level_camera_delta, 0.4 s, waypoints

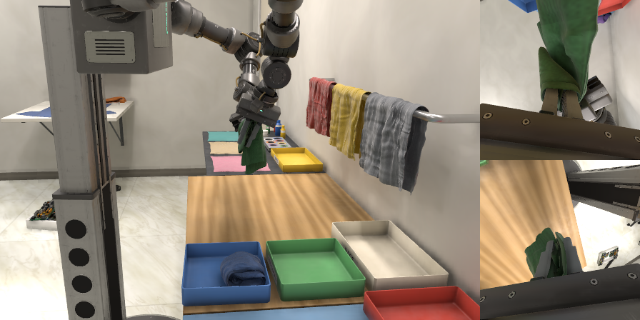R 16 257 1087, -36 91 18, -93 -37 -2, 14. L 24 231 1134, -6 18 -98, 89 -44 -13, 8. Base. Camera 537, 0 28 96, 100 -1 0

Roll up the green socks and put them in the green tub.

R499500497499501499494 L500499501500500501501 B500500500
